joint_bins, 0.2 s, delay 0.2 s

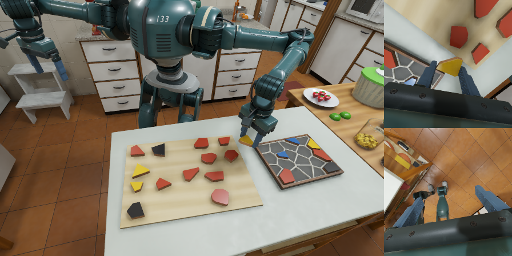R joints 108 63 -93 118 -77 98 -125, 385 -263 1082, 0 0 -100, 0 -100 0, 110. L joints 85 104 -92 120 -92 84 -18, 289 471 960, 0 -1 -100, -55 -83 1, 47. Torso joints 422. Base. Camera 792 432 1441, -68 -24 -69, -37 93 5

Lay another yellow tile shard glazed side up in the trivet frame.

128 128 128 128 128 128 128 255 123 133 129 98 134 125 36 105 128 128 128 128
